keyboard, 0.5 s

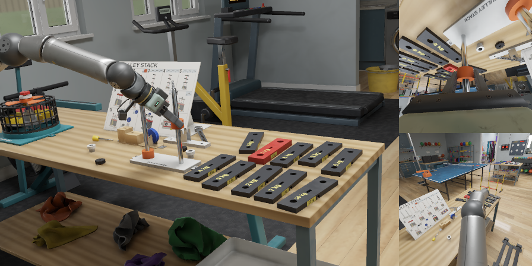R -104 368 1383, 62 74 27, -40 0 92, 38. Base. Camera 1294, -3 28 96, 100 9 0

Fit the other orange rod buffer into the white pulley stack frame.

> f91 x10
